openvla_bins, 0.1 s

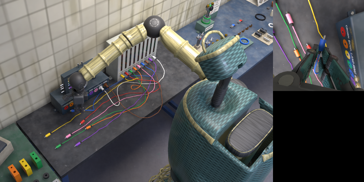R -323 102 1765, -10 67 74, -14 -74 65, 12. Base. Camera 2312, 7 -67 -74

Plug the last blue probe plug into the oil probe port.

139 122 134 126 148 149 1 128 128 128
